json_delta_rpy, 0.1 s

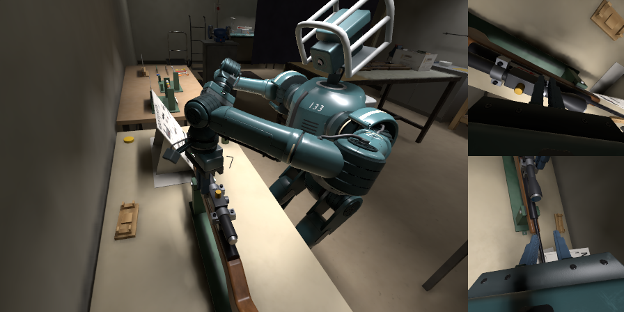R 448 -64 297, 51 51 -69, 81 -2 59, 30. L 523 187 235, 1 -1 -100, 24 -97 1, 10. Base. Camera 622 625 629, -31 -77 -55, -94 33 7

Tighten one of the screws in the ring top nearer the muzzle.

{"left": {"position": {"x": 0.8, "y": -1.2, "z": -0.1}, "rotation": {"roll": 0.0, "pitch": 0.1, "yaw": -8.8}, "grip": 0.00}}
